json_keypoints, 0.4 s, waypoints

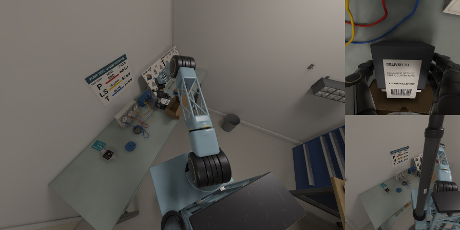R 869 -53 53, 1 0 -100, 71 -71 1, 140, tips 0 -83 176, 30 80 178, 0 80 178, -30 80 178. Base. Camera 9 175 987, 56 -23 -80, -38 -93 0
{"arm": {"points": [867.7, -52.9, 173.1, 812.5, 3.6, 52.6, 925.4, -109.1, 53.6], "thumb": [0.0, -83.0, 175.9], "index": [30.3, 80.5, 177.9], "middle": [0.0, 79.8, 178.0], "ring": [-30.3, 80.3, 177.8]}, "base": [0.0, 0.0, 0.000]}

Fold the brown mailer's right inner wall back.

{"arm": {"points": [867.6, -53.2, 201.2, 814.5, 1.0, 80.7, 923.1, -107.3, 81.7], "thumb": [0.0, -78.0, 175.9], "index": [30.3, 77.0, 177.9], "middle": [0.0, 76.3, 178.0], "ring": [-30.3, 76.3, 177.8]}}
